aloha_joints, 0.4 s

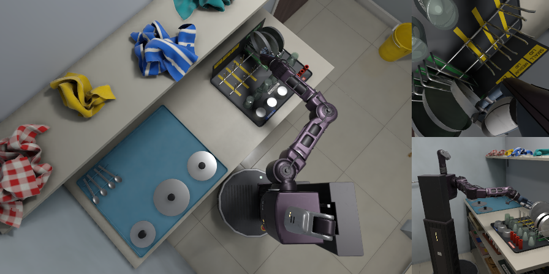R joints 96 136 -98 88 49 -42 -65, 24 -774 198, -38 -88 -28, 79 -14 -60, 0, tips 15 38 102, 18 46 106, 3 45 105, -10 47 102, -23 51 91. Torso joints 712. Base. Camera 360 -102 1290, -1 -21 -98, -100 1 0
[1.684, 2.379, -1.706, 1.534, 0.851, -0.738, -1.137, 0.00, 0.015, 0.038, 0.102, 0.018, 0.046, 0.106, 0.003, 0.045, 0.105, -0.010, 0.047, 0.102, -0.023, 0.051, 0.091, 0.712, 0.000, 0.000, 0.000]

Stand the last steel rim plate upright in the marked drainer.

[1.653, 2.341, -1.704, 1.283, 1.419, -0.656, -1.737, 0.00, 0.018, 0.067, 0.082, 0.015, 0.020, 0.091, 0.004, 0.035, 0.100, -0.010, 0.043, 0.101, -0.023, 0.051, 0.091, 0.713, 0.000, 0.000, 0.000]
